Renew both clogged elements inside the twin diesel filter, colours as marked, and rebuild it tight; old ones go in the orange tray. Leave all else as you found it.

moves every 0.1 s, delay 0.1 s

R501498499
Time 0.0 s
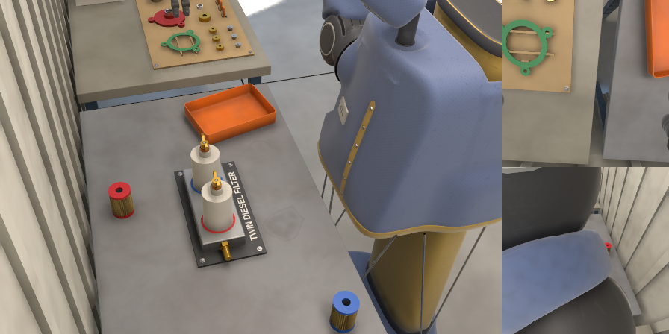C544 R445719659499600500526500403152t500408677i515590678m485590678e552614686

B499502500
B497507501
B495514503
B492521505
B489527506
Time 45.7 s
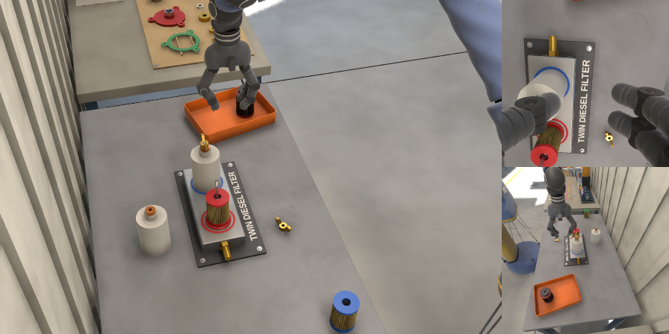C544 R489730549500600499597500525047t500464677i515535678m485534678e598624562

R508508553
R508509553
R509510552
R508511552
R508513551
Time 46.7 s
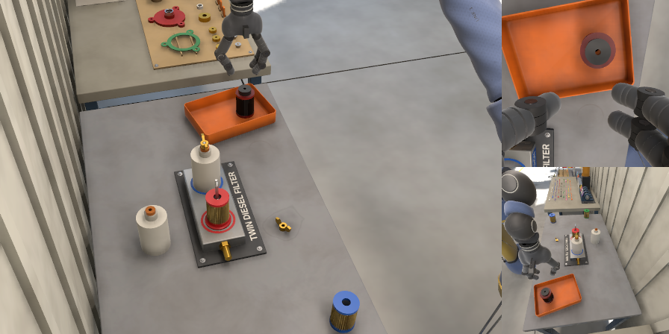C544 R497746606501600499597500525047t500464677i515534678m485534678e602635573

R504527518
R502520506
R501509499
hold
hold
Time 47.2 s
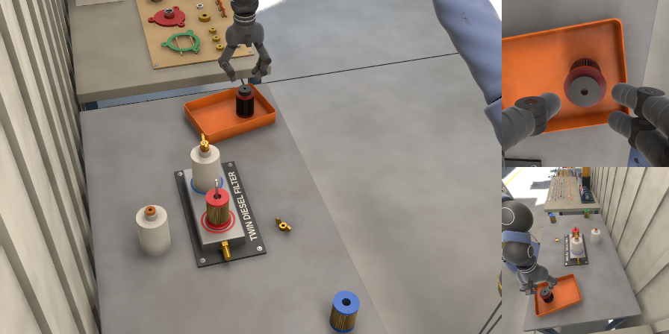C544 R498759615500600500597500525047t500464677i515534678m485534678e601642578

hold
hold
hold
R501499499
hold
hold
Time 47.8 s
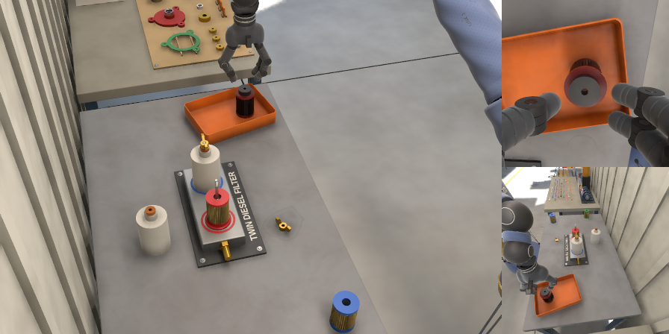C544 R498759615500600500597500525047t500464677i515534678m485534678e601642578

hold
R501504499
R501510499
R501517499
R501520500
R501516500
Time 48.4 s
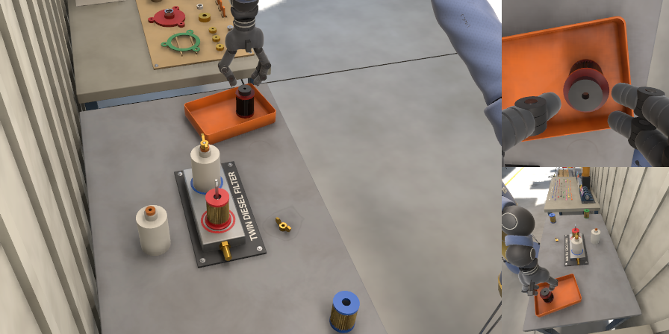C544 R498764615500600500597500525047t500464677i515534678m485534678e601645579

R502510499t500504500i500496500m500496500
R502503499t500512500i500488500m500488500
R502500499t500512500m500488500
Rt500512500i500488500m500488500
R501499499t500501499i500496500m500498499
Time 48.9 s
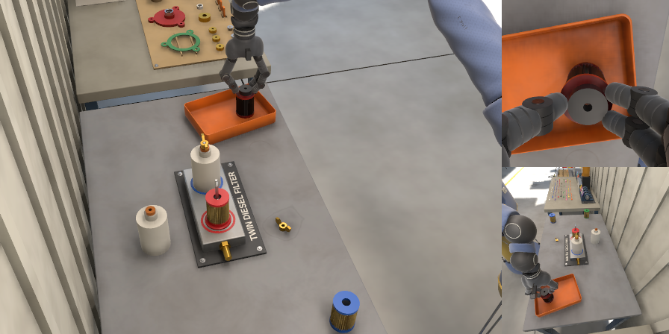C544 R498770615500600500597500525032t500473677i515526678m485527679e600648580

Rt500505498i500498499m500496498
Rt500509496i500496498m500494497
Rt500512496i500495497m500492497
Ri500494498m500492498
R502497499
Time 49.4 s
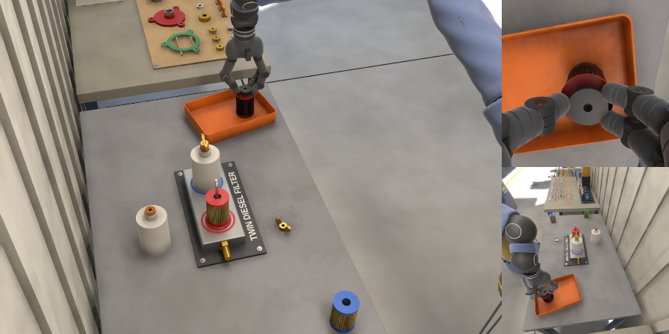C544 R498770615500600500597500525030t500473676i515525678m485526678e600648580

R502489499t500510497e496504500
R501479498
R500467492
R499459484
R498458472
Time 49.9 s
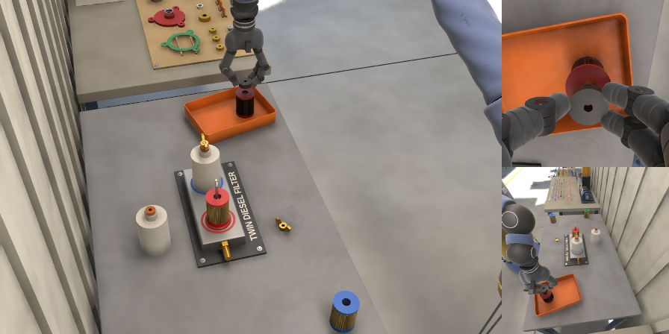C544 R497758611500600500597500525030t500474676i515525678m485527678e602642577

R497463463
R496469458
R495473455
R495476453
R495479452
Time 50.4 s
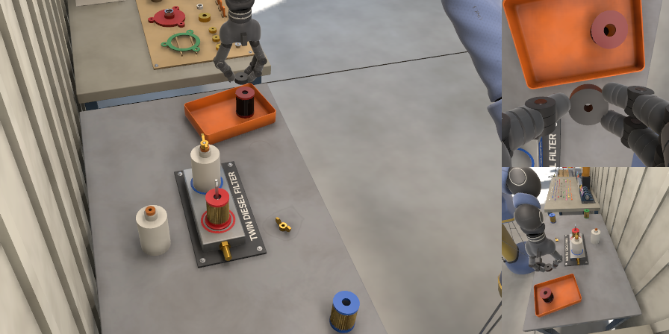C544 R495742591500600501597500525030t500474676i515525678m485526678e604633572

R495481451
R495483450
R495486449e488486481
R495487449e487484478
R495487448e487491483
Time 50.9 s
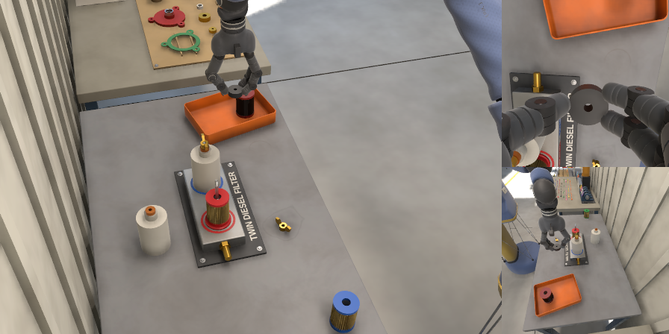C544 R491734564500600501597500525030t500474676i515525678m485526678e602625564

R495489448499500500500e486497488
R495492449
R495493449
R495494448
R495495448
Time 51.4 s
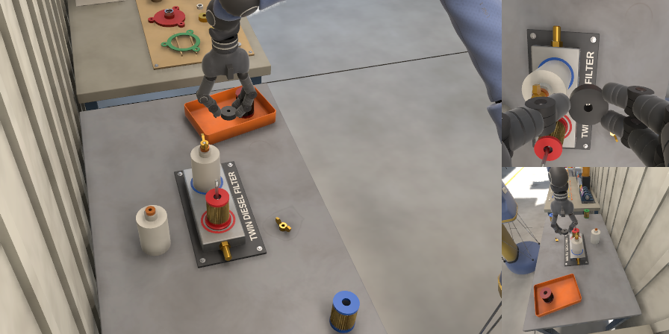C544 R487730536500600501597500525030t500474676i515525678m485526678e596620555

R495498448
R495501448e477508490
R495504449e475510490
R495509451e476508487
R496515456499500500500e477509487
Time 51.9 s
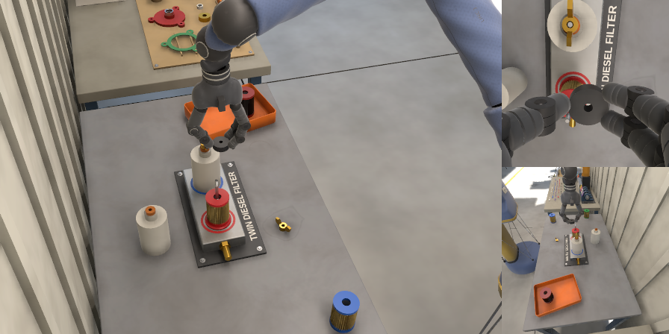C544 R483731508500600501597500525030t500474676i515525678m485526678e586620547

R498519465
R499519480
R501516493
R502509500
hold
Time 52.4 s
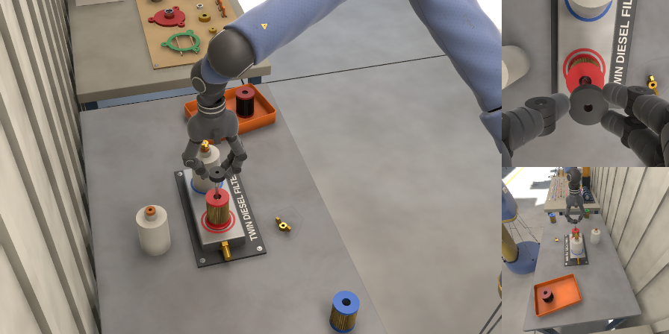C544 R481741495500600500597500525030t500474676i515525678m485526678e577623543

R501498499
hold
hold
R500500500
R499502500
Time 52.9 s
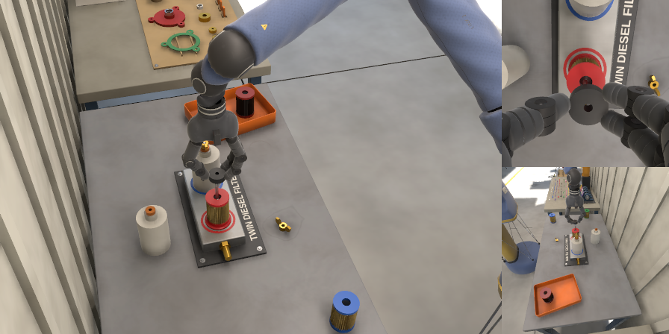C544 R481741495500600500597500525030t500474676i515525678m485526678e577624543

R500503499
R501503499
R501504500
R502503500
R502501500
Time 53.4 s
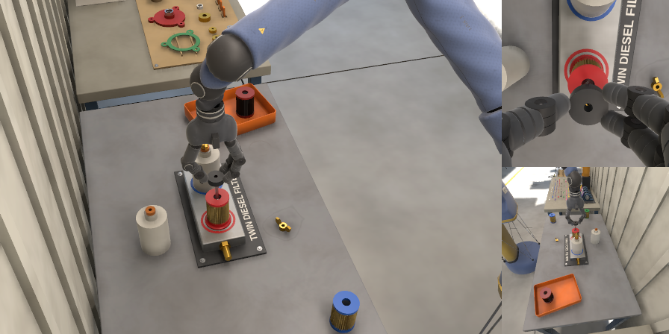C544 R480744495500600500597500525030t500474676i515525678m485526678e576625543

hold
hold
R502507499
R502516499
R501522500
R501523500
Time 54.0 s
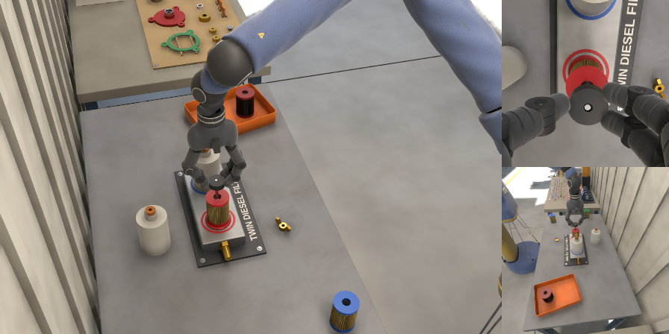C544 R481748495500600500597500525030t500474676i515525678m485526678e574627544

R502518500
R502510500t500507498i500495499m500493498
R502504499t500502499i500498499m500498499
R501501499t500499500i500501500m500501500
Rt500498500i500502500m500502500
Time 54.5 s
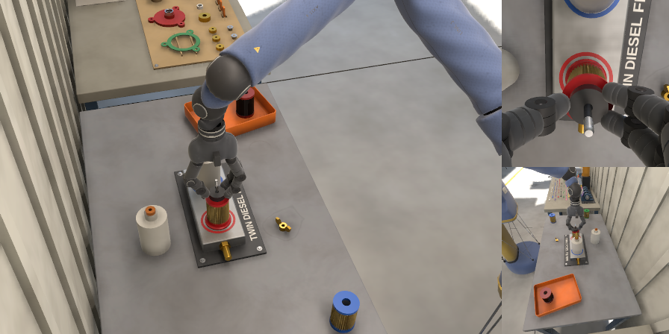C544 R481757495500600500597500525030t500473676i515525678m485527678e572631545

Rt500497500i500504500m500503500
Rt500496500i500505500m500504500
Rt500493500i500506500m500506500
Ri500505500
Rm500503500
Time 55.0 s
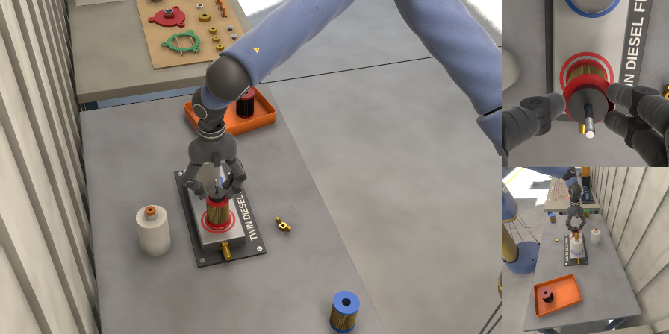C544 R480757495500600500597500525040t500468677i515531678m485531678e571631545

R502497500t500497500i500504500m500503500
R502489500t500489500i500511500m500511500
R501478499t500482500i500518500m500518500
R501464499
R501456499
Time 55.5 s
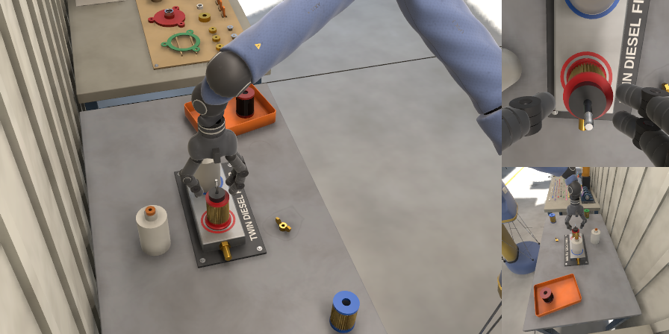C544 R480753495500600500597500525064t500456677i515542678m485543679e573629545

R498457498
R491464496t500499500
R477475493
R463486489
R454497487
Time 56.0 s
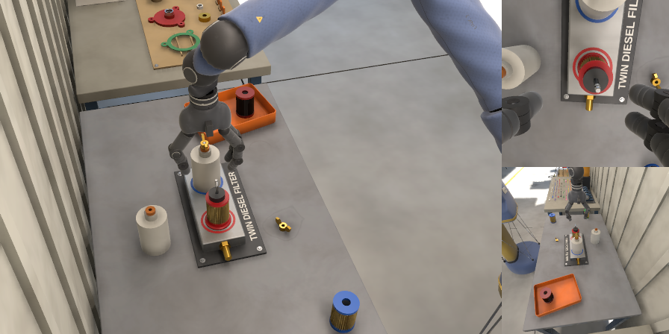C544 R475733494500600500597500525083t500447677i515552678m485552678e575620537

R452505486
R454514487e461520466
R457521488e461528472
R464528491e463536484
R474532493e469536492
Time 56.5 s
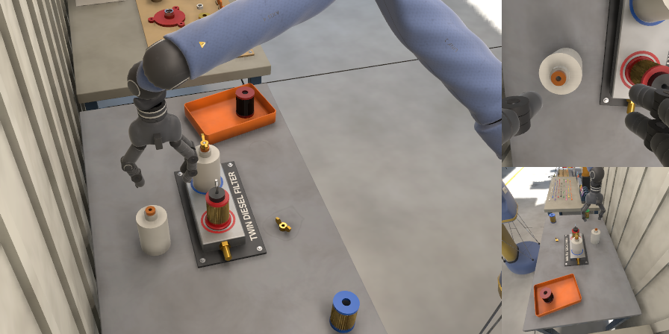C544 R449738487501600500597499525083t500447677i515552678m485552678e556626516

R487528497
R497520499
R502508499
hold
hold
